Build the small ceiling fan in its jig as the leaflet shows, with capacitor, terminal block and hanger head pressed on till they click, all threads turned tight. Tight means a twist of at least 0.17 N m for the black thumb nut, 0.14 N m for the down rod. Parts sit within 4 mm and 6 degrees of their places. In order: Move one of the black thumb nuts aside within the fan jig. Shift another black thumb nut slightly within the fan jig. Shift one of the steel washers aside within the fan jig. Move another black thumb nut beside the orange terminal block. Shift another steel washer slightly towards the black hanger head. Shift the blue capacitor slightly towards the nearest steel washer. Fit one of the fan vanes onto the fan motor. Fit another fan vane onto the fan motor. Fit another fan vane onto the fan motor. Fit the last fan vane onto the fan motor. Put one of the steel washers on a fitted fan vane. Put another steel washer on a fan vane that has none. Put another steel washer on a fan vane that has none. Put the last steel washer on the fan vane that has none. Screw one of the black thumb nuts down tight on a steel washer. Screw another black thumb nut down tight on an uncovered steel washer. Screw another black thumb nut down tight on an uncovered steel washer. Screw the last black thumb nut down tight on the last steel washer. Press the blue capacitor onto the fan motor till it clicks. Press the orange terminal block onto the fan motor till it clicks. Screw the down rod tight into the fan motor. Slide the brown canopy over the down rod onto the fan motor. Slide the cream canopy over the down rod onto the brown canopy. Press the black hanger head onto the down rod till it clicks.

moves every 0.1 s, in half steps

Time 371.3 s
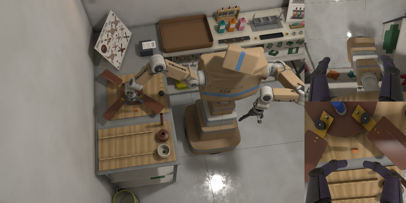C563 R441909454500600500600500496035t500474630i500525630e489805470 L644902417500600500401500489126t500575646i500426647e696824419

R504534501500506500500
R502554501
R503564503
R503566503499502502500
R503560503
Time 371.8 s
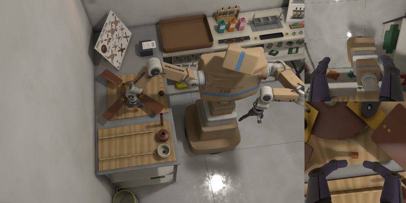C563 R441924454500600500600500492035t500474630i500525630e483814470 L644902417500600500401500489126t500575646i500426647e696824419

R502548501
R502534501
R503520503
R503512503
R502504501
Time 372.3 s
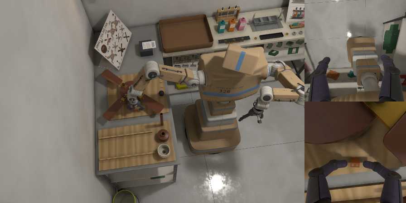C563 R441933454500600499600500492035t500474630i500525630e480820469 L644902417500600500401500489126t500575646i500426647e696824420

hold
hold
Rt500506500i500495500
R502498501500502500500
Ri500495500
Rt500502500i500495500
